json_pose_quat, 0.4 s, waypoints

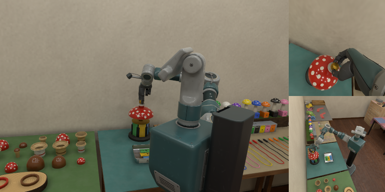R 589 -320 240, 0 1 -100, 78 -62 0, 21, tips 15 28 124, 24 65 126, 5 63 125, -10 42 56, -22 42 51. Base. Camera -314 581 653, 67 -68 -29, -70 -71 5
{"arm": {"position": [0.589, -0.320, 0.240], "rotation": [0.003, -0.901, -0.434, -0.001], "gripper": 0.021, "thumb": [0.015, 0.028, 0.124], "index": [0.024, 0.065, 0.126], "middle": [0.005, 0.063, 0.125], "ring": [-0.010, 0.042, 0.056], "little": [-0.022, 0.042, 0.051]}, "base": [0.000, 0.000, 0.000]}

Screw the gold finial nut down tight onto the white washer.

{"arm": {"position": [0.589, -0.320, 0.241], "rotation": [0.003, -1.000, 0.003, 0.003], "gripper": 0.007, "thumb": [0.017, 0.047, 0.119], "index": [0.022, 0.054, 0.123], "middle": [0.005, 0.054, 0.121]}}
